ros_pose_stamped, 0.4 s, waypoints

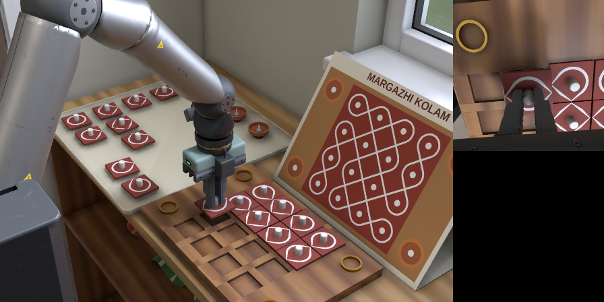R 152 -455 67, 0 0 -100, -1 -100 0, 12. Camera -678 102 851, 68 -48 -56, -58 -82 0
pose: {position: {x: 0.1518, y: -0.4549, z: 0.0668}, orientation: {x: 1.000, y: -0.004, z: 0.000, w: 0.001}}
gripper: {position: 0.0116}

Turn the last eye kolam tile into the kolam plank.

pose: {position: {x: 0.1518, y: -0.4549, z: 0.0435}, orientation: {x: 1.000, y: -0.004, z: 0.000, w: 0.000}}
gripper: {position: 0.0000}
